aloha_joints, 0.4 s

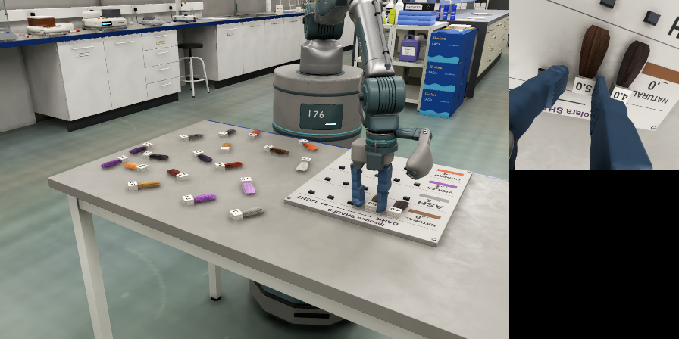R joints -5 68 62 5 47 32, 744 82 27, 4 7 -100, 50 86 8, 35. Torso joints 264. Base. Camera 1616 -144 478, -92 -6 -39, -6 100 0
[-0.094, 1.179, 1.091, 0.084, 0.822, 0.559, 0.39, 0.264, 0.000, 0.000, 0.000]

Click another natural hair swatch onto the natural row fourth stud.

[-0.081, 1.093, 1.180, 0.088, 0.815, 0.526, 0.39, 0.264, 0.000, 0.000, 0.000]
